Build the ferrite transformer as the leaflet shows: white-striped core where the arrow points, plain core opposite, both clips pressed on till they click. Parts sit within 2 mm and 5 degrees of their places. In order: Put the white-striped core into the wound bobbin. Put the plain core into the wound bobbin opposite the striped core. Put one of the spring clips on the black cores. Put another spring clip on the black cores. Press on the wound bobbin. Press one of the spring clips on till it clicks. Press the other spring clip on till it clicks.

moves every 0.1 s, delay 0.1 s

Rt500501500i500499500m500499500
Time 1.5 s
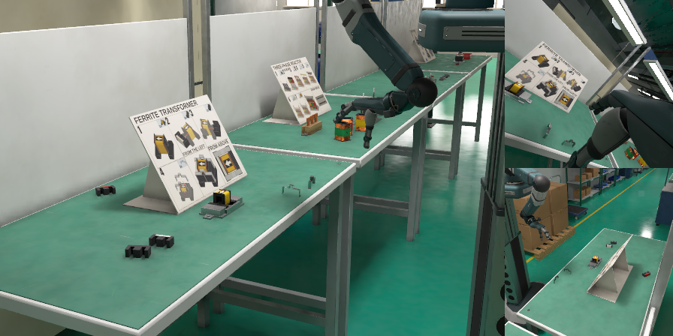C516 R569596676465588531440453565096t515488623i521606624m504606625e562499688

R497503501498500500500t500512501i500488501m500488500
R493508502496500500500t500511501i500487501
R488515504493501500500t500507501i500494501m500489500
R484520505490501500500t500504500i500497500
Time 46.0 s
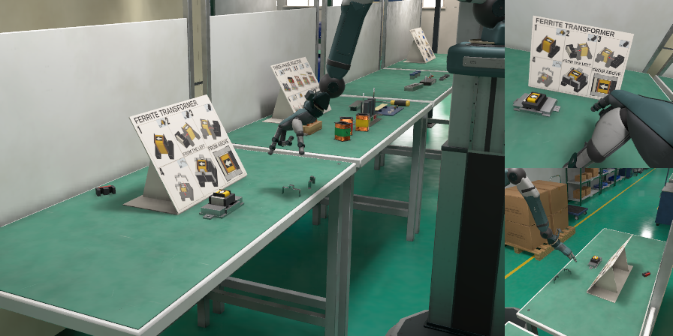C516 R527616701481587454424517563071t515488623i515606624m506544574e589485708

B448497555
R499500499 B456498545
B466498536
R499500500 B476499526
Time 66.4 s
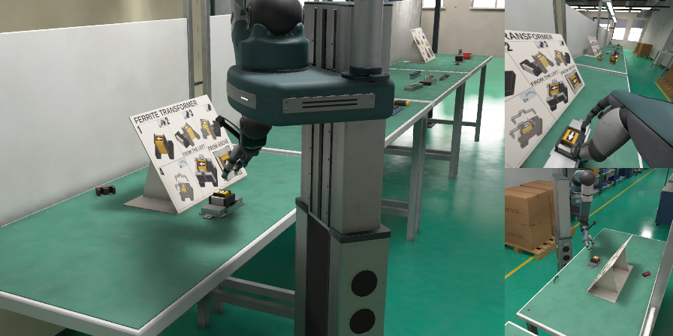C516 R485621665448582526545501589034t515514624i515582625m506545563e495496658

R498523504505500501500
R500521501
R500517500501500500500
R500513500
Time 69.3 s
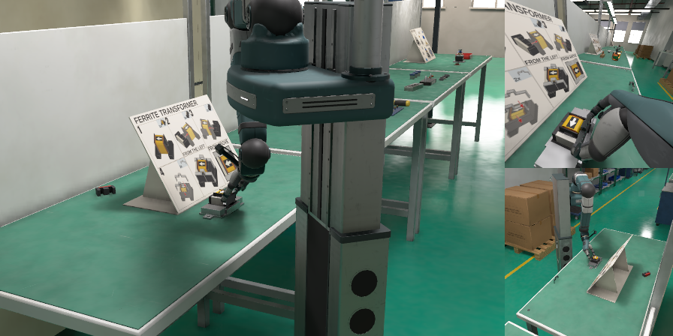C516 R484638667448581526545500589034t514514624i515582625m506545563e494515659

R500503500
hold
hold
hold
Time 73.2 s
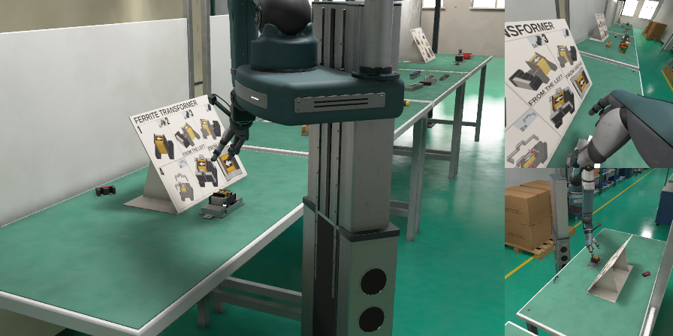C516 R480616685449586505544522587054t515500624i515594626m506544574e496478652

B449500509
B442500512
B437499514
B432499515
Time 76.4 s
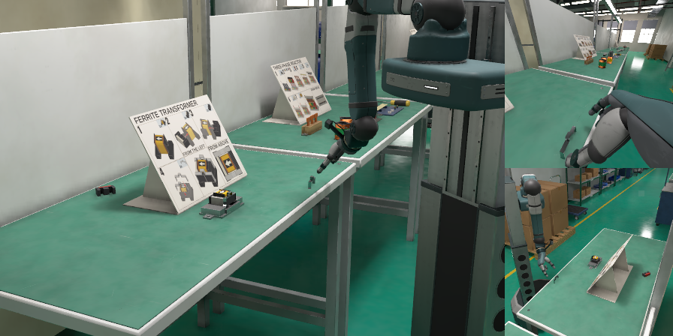C516 R556634721442579522536501593054t515500624i515594626m506544574e576506689

hold
hold
hold
R496506501501499500500
R491512503501498500500
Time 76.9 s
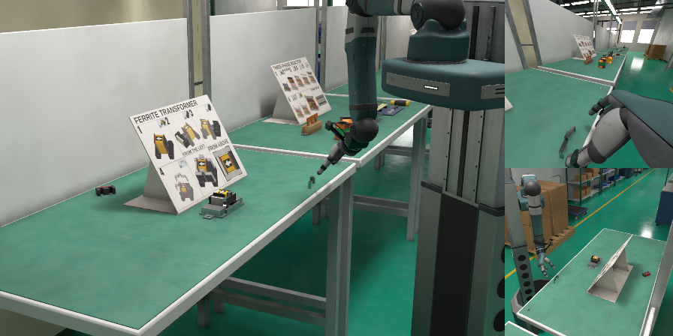C516 R556634721442579522536500593054t515500624i515594626m506544574e576507689

R487518504500498500500
R486519505500498500500t500505500i500496500
R487518504500497500500
R489514503i500496500
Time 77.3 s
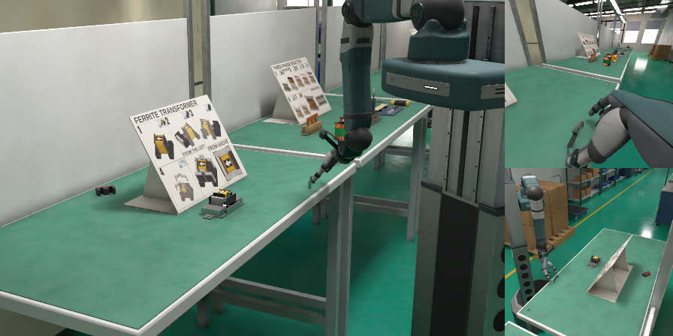C516 R551642723441578521533500594051t515502624i515592626m506544574e573514689

R493509502500499500500t500503500i500496500
R496505502500499500500t500504500i500496500m500500499
R498502501t500502500i500498500m500499500
R499501500t500507500i500494500m500500499
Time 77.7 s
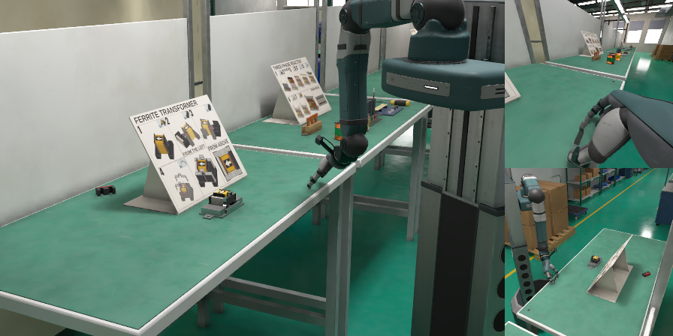C516 R548645724441578519531500595044t515506624i515587626m506544574e572518688

Rt500499500i500501500m500500501
Rt500504500i500496500
Rt500503500i500496500
Ri500496500
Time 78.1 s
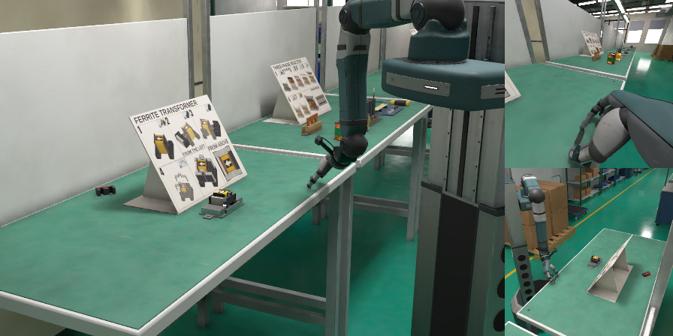C516 R548646724441578519531500595039t515509625i515584626m506544575e572518688

Rt500504500i500496500
Rt500505500i500494500m500500499
Rt501512499i501487499m500500497
Rt501518498i501482498
Rm500500497
Rt501520497i502481497m500500497
Ri502480497m500500497
Rm500500497
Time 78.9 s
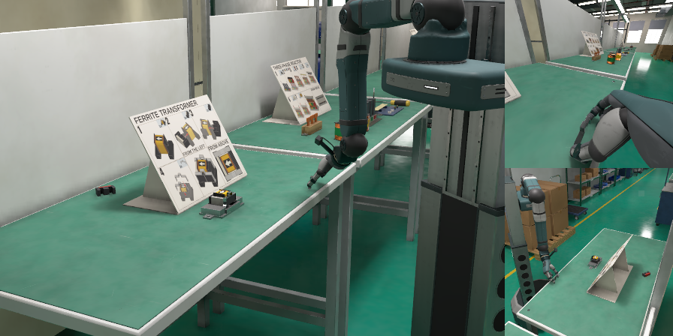C516 R548646724441578519531500595034t515512624i515580626m506544571e572518688

Rm500500497
hold
R500495500m500500497
R501485499
R502474497499500500500m500500497
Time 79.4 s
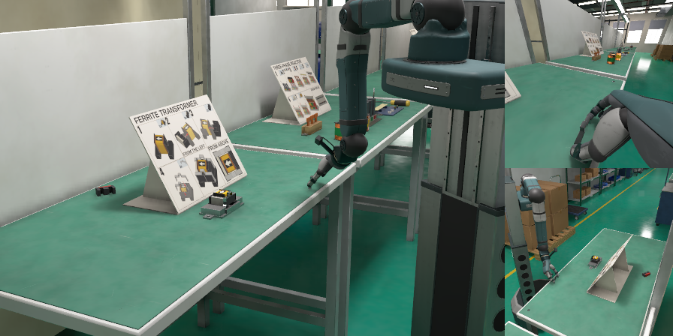C516 R548645724441578519531500595034t515513624i515580626m506544566e572518688

R504465493496500499500
R507460486493500497500
R511461477489501496500m500501499
R516466469486501495500
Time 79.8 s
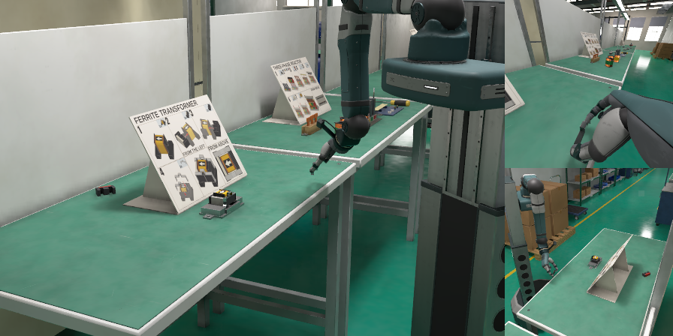C516 R550631721443581516532504595034t515513624i515580626m506544563e572502687

R520472464486502495500
R524480460489502496500
R526489458494503498500
R524494458
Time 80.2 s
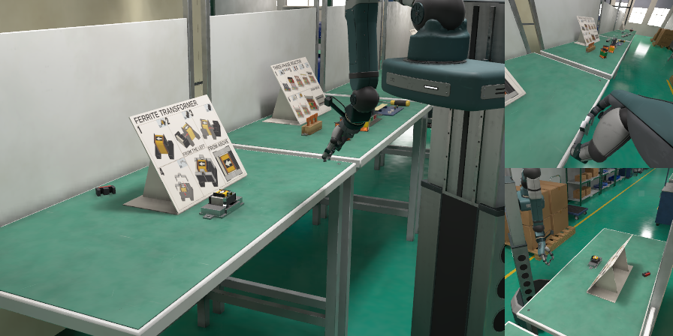C516 R558619706448585502535519592035t515513624i515580626m506545563e576483684

R520495461499502500500
R515496467
R510497474
R506498483
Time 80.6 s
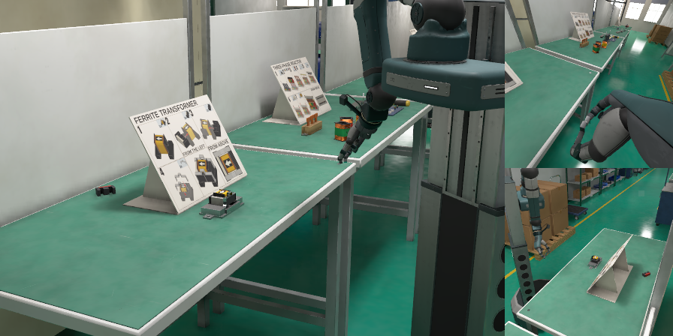C516 R567617690449586502538520590035t515513624i515580626m506545563e578483684

R503499492
hold
hold
hold
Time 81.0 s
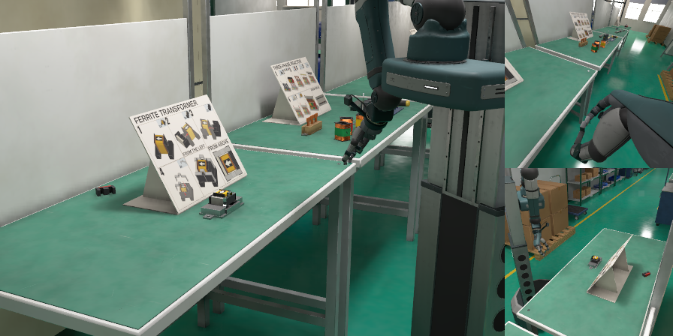C516 R569616685449586502538520590035t515513624i515580626m506545563e578484685

B502500499
R500500500500500500500 B509500495
B519500490
B529500485
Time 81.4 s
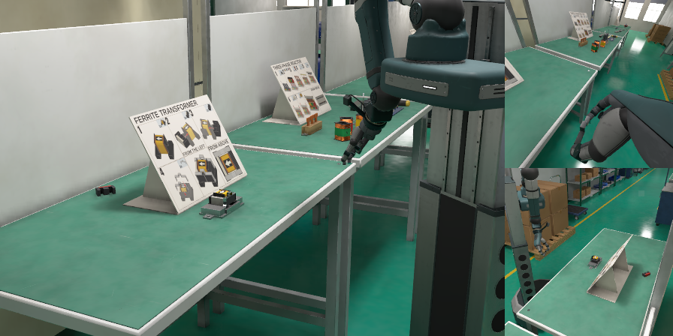C516 R568616685449586503539520590035t515513624i515580626m506545563e577484684

B538499481
B547499476
B554499473
B560498470
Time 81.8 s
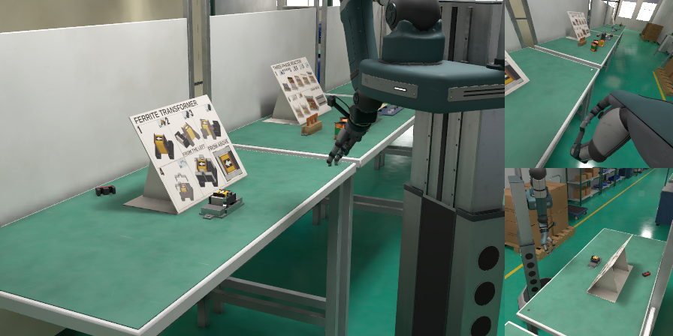C516 R556616681449586506544520588035t515513624i515580626m506545563e567484680

R499500500 B565498467
B569498467
B571498466
B571498465
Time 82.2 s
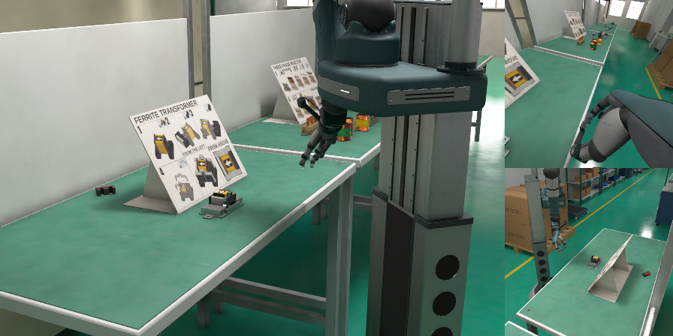C516 R537616676450586511552520583035t515513624i515580626m506545563e548484674

B570498465
B567498467
B562498469
B557498472
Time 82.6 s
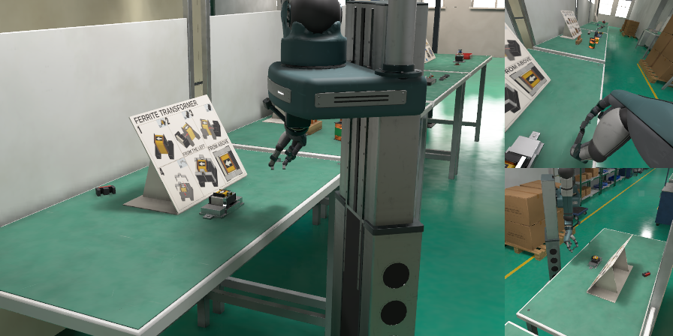C516 R516616672451586516560520577035t515513624i515580626m506545563e528484670

B550498475
B543499480
B534499485
B524499489
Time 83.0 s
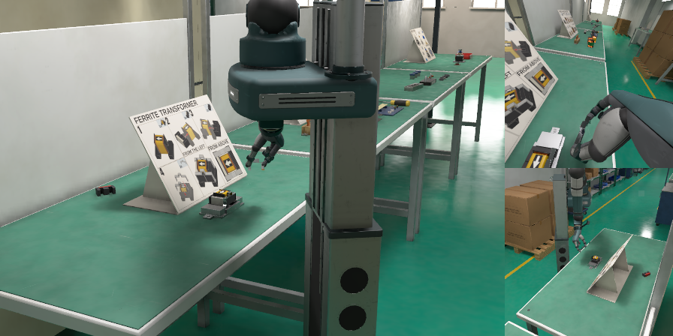C516 R502616671453586519566520573035t515513624i515580626m506545563e512484668

B514499493
hold
hold
hold
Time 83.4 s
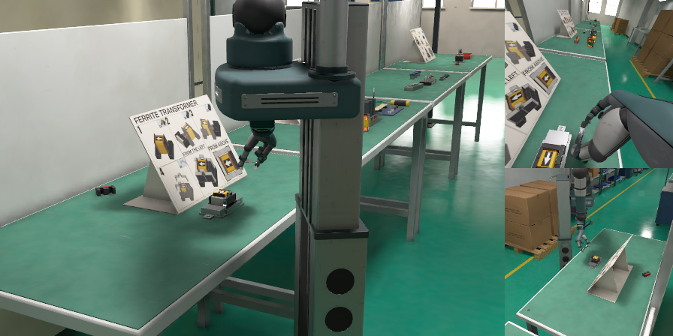C516 R498616671453586520567520572035t515513624i515580626m506545563e507484667

hold
hold
R494501501502498500500 B500500500
R488503502505496500500
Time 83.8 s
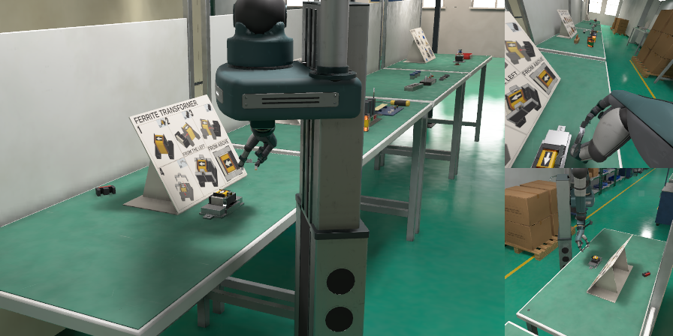C516 R498616671453586520567520572035t515513624i515580626m506545563e507484667

R480505503509494500500
R474506502511492501500
R469507501512490501500
R467508500513490502500
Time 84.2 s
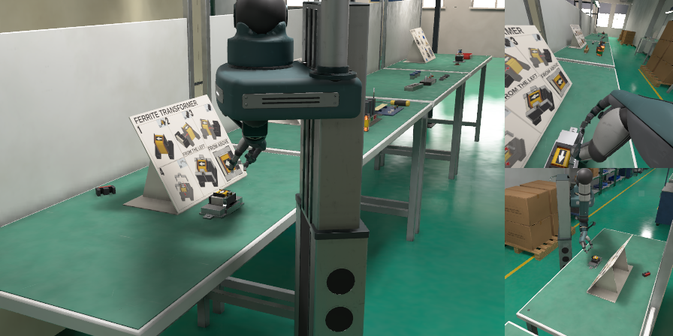C516 R491618672451583525560512579035t515513624i515580626m506545563e500492670

R466510499513490503500
R467512498513490503500
R476518498509493502500
R487522498505496502500
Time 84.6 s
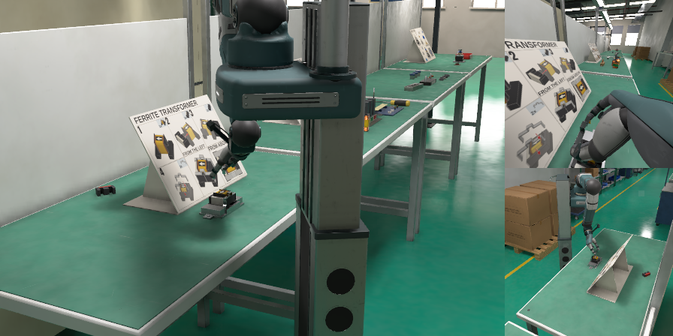C516 R475623673444576532546497589035t515513624i515580626m506545563e486506671

R495521499
R499518499
R500513500
R500508500
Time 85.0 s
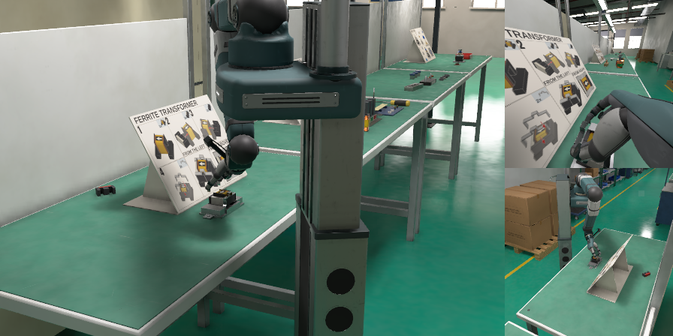C516 R473631672442574533544495589035t515513624i515580626m506545563e483518670

R500504500
hold
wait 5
R500501500
R500503499
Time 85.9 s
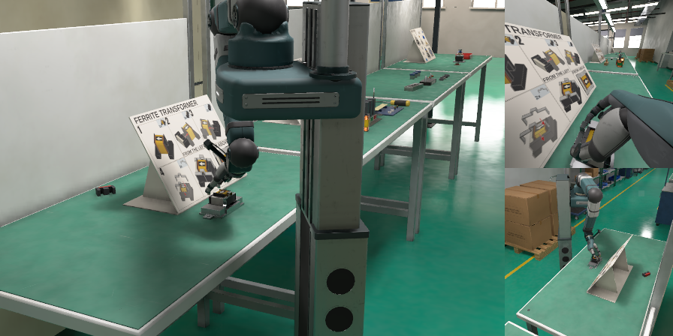C516 R473633672442574533544495589035t515513624i515580626m506545563e483520670

R500504499501500500500
R500505499
R501504500
R501503502
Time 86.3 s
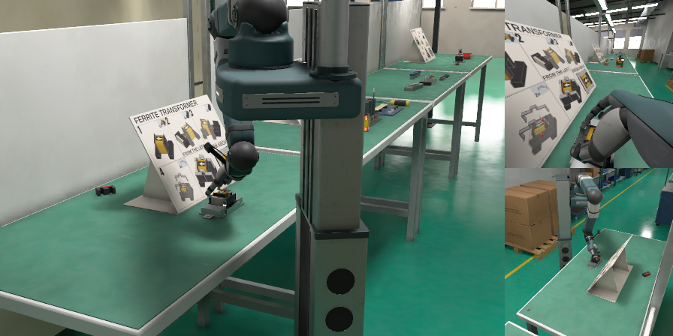C516 R473635672442574534544494590035t515513624i515580626m506545563e483522670

R501502502499500499500
R500503501
R500503500498500500500
R500503501496501500500
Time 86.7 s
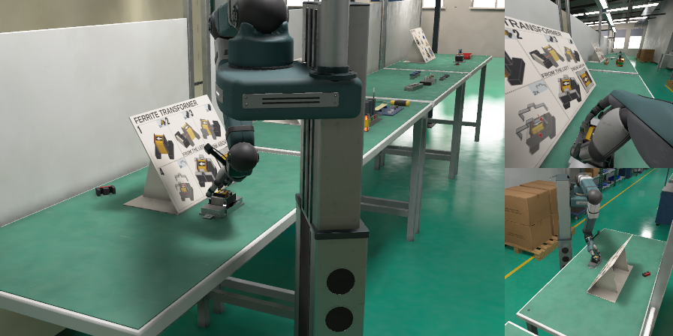C516 R474636673442575533544495590035t515513624i515580626m506545563e484522670

R500503501495501499500
R500503500496500499500
R500504500
R500504500499500500500
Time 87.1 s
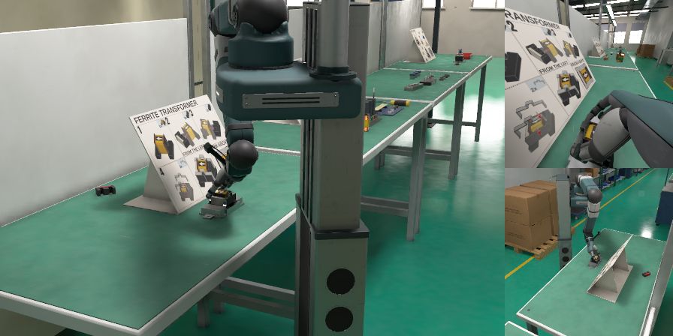C516 R474637673443577529545500589035t515513624i515580626m506545563e484520670

R500505500
R500505500
hold
R500501499
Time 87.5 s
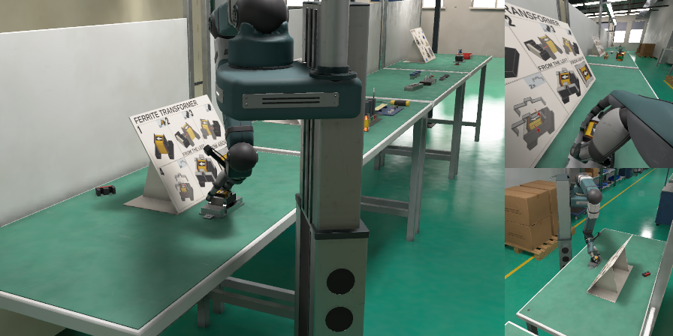C516 R474639673443577529545500589035t515513624i515580626m506545563e484522670

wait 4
Rt500510499i501490499
Rt500499500i500499500
Rt500498500i500502500
Rt500496500i500504500
Rt500493500i500507500m500500502
Rm500500505
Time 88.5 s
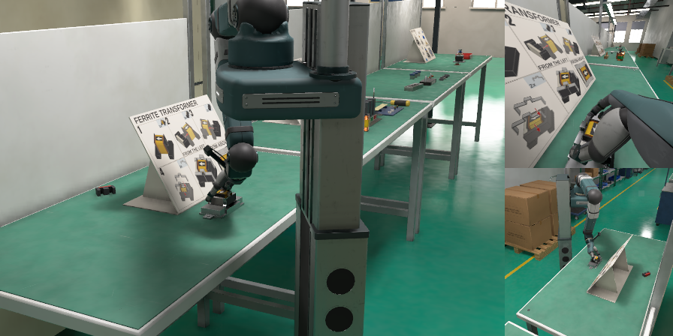C516 R474639673443577529545500589040t515510624i515584626m506545563e484522670

Rt500496500i500503500m500499506
Rm500499510
Rm500501508
Rm500501507
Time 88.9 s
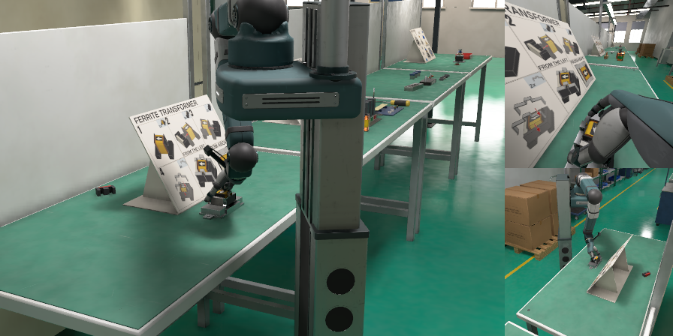C516 R474639673443577529545500589046t515505624i515589626m506543571e484522670

Rm500501507
Rm500500506
hold
R499497500m500501504
R498488500m500501502
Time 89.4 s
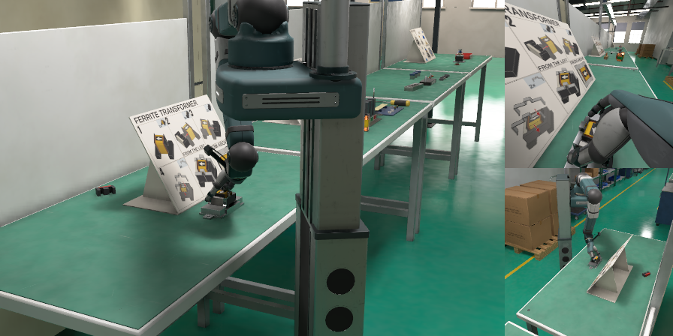C516 R474639673443577529545500589046t515504624i515589626m506543577e484522670

R498478501501498498500m500500498
R498471500502495495500m500500495
R497474499503492492500
R496484499504490489500m500500497
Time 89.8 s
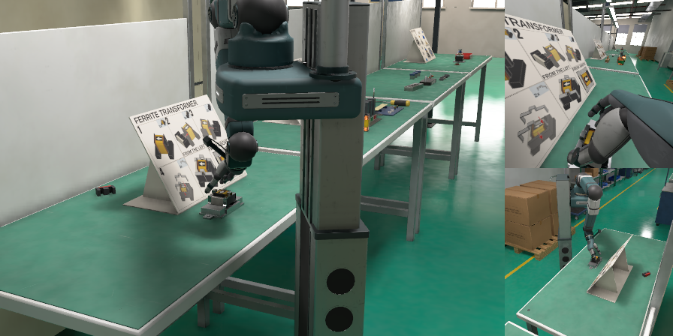C516 R474631673445579528542497591047t515504624i515589626m506544577e483514670

R496493500505489488500
R497497500505489488500
R497499500505489488500
R498499500505489487500
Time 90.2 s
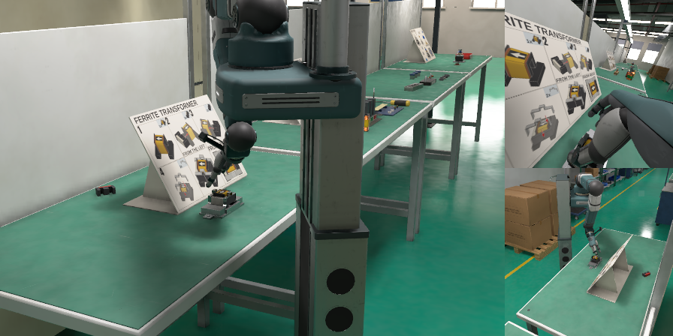C516 R473627672455586525526486595047t515504624i515589626m506544574e482508670

R498499500505489487500
R498499500504489487500
R498499499504489488500
R498499499505489488500
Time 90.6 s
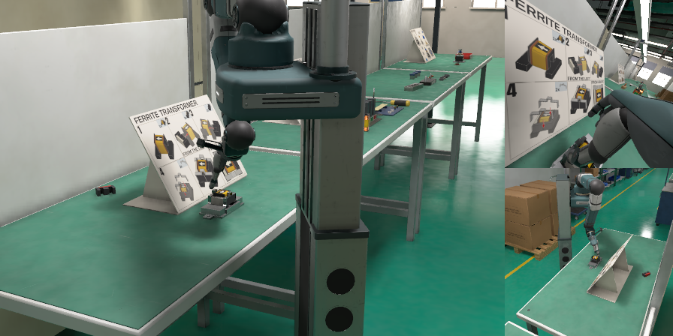C516 R473627673468591525507476597047t515504624i515589626m506544574e481507669

R498499500505489488500
R499500501505489488500
R500500500505490488500
R500500500505491489500
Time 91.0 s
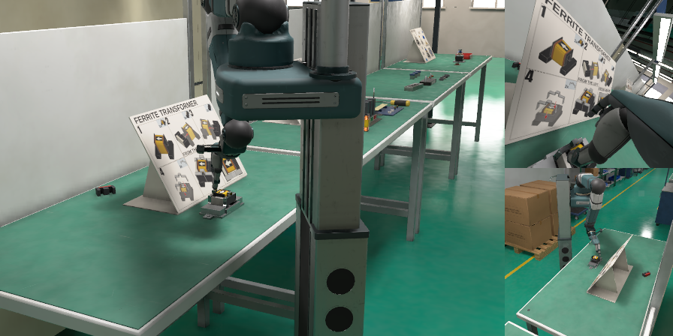C516 R473626673481594527486470594047t515504624i515589626m506544574e479506669

R499499500504493491500
R499499500503494493500
hold
hold
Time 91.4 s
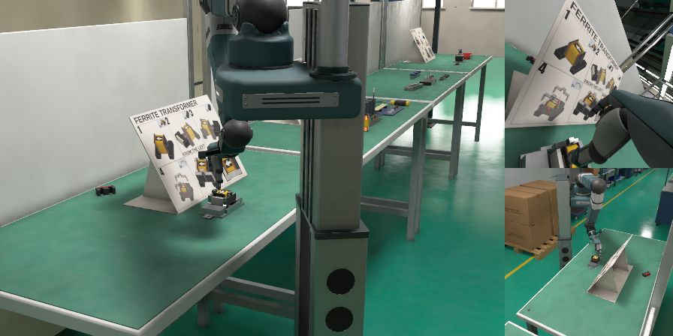C516 R473626673490595531471467590047t515504624i515589626m506544574e478506668

R500500500500500500500
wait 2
Rt505503501i500503499m500500501
Rt531520499i502517496m499499515
Rt552545487i505531490m498529546
Rt550566468i508546476m498582544
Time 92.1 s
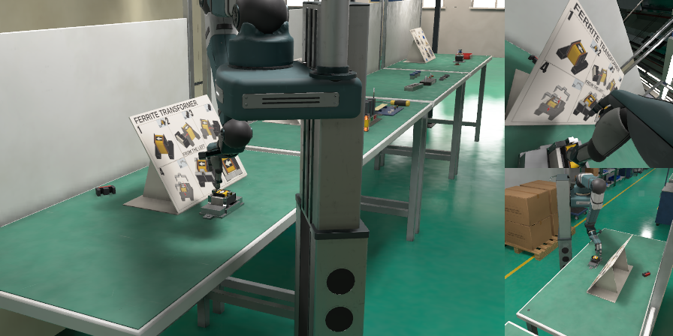C516 R473626673491595531470467590044t525509626i515594625m506543578e478506668

Rt518575454i509536477m499602513
Rt490559461i507521483m500576485
Rt481534476i504508491
Rt493510492i500500501m500507495
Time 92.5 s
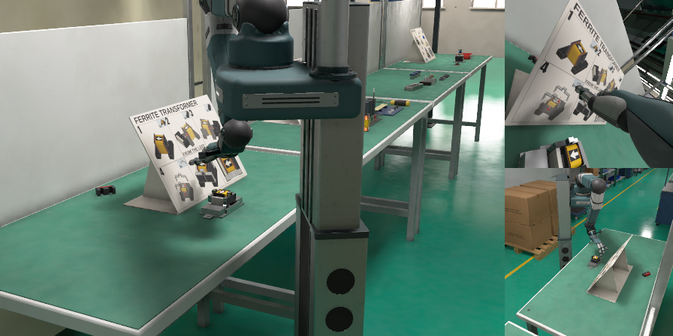C516 R473626673491595531470467590035t570590582i525640601m504640614e478506668

Rt496495505i494478518m500479513
Rt494479513i491445530m500431515
Rt482465513i492419523m501404481
Rt471456502i496433509m502424454
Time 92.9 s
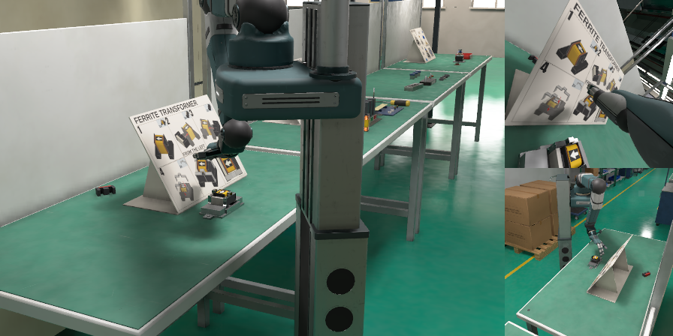C516 R473626673491595531470467590010t557594582i520619617m504619624e478506668

Rt471463494i501459498m502466455
Rt481476494i501487498m501493478
Rt490489497i500497499m500499492
Rt496497498i500498499
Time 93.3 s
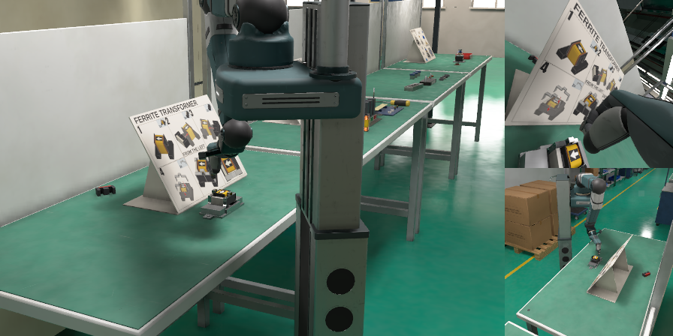C516 R473626673491595531470467590000t526549583i517554626m506544577e478506668

R500501500t497498499i500496499
R500503500500499499500t499499499
R499505500t499499499i500499500
R499506499i500499500
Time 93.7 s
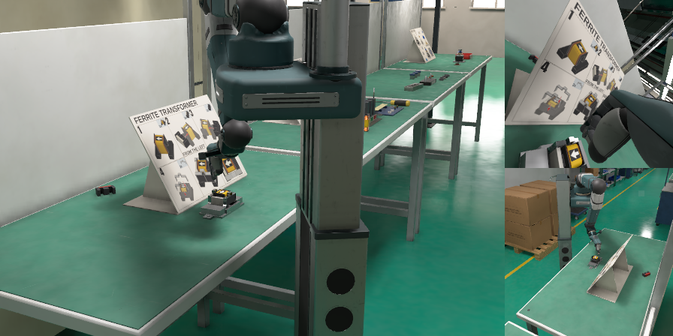C516 R473627673491595531470467590000t522545581i517549625m506544574e478506668

R500506499
R500506500
R500505500
R500505500
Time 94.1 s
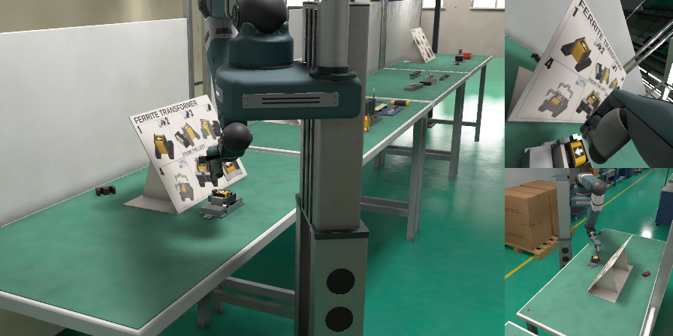C516 R473629673492595531469468590000t521544580i517547624m506544574e478509669

R500505500
R500506500
R500506500
R500506500
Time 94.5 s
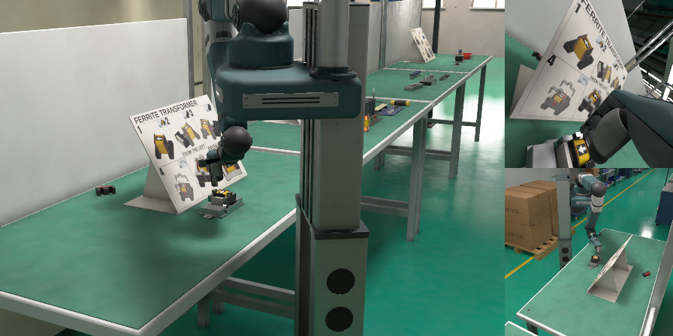C516 R473632673492595531469468590000t521544580i517547624m506544574e478511669

R500505500
R500505500
R500505500
R500506500
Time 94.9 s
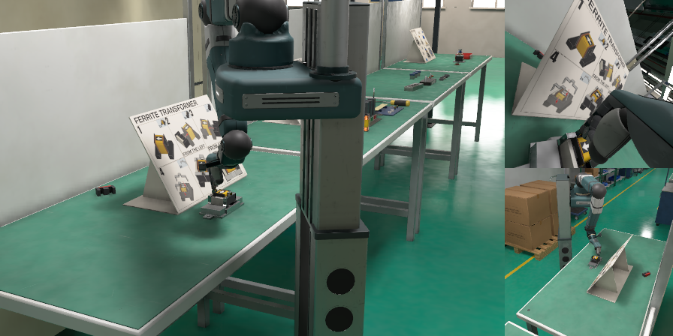C516 R473634673492595531469468590000t521544580i517547624m506544574e478514669

R500508500
R500510500i500501501
R500512500i500501500
R500501501500500500500
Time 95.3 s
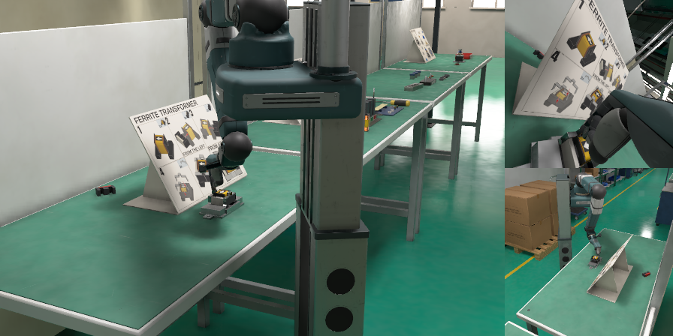C516 R473634673491594532470467589000t521544580i517548625m506544574e478515669

R500501501499500499500i500501500
Ri499503501
Ri499504502
hold
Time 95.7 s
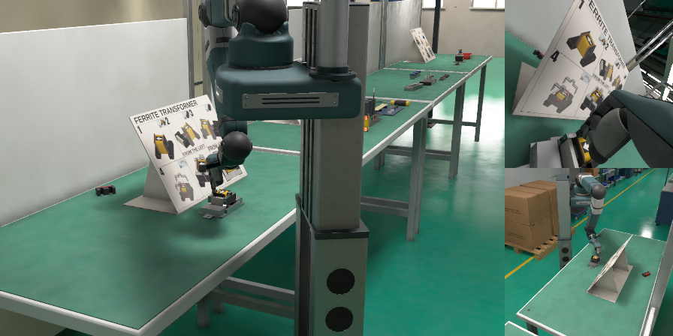C516 R473634673491594532469467589000t521544580i517549625m506544574e478514669

Ri500499500
R500499501i501496499
R500495500
R502490499i501497499
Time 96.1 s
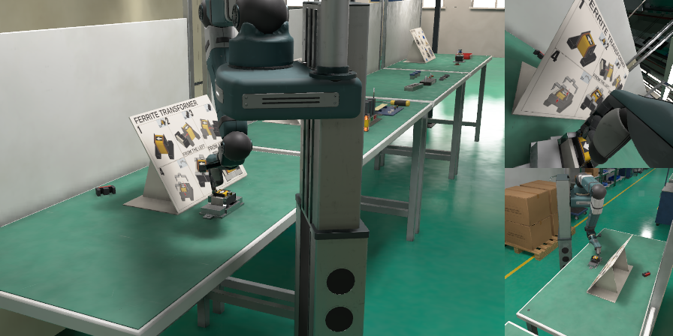C516 R473634673492594532469467589000t521544580i517549625m506544574e478514669

R510492494499503500500i500499500
R520497489499505500500i500501500
R525501487500507500500
R524502488500507500500
